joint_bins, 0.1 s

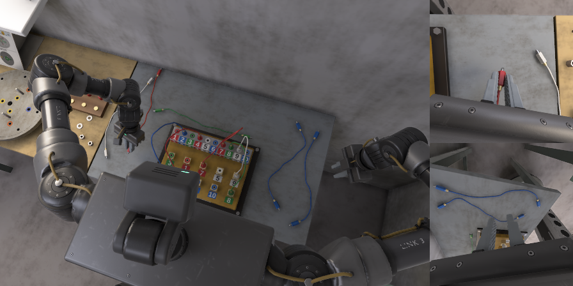R joints 98 62 -121 109 -59 12 21, 412 -380 198, -13 28 -95, -91 -42 0, 21. L joints 77 44 -126 105 -66 -3 135, 301 380 62, -41 11 -91, 26 96 0, 13. Torso joints 895. Base. Camera 83 -101 1238, 27 13 -95, 31 -95 -4

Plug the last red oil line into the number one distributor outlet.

128 128 128 129 128 128 128 49 124 135 136 137 129 112 123 0 128 128 128 128
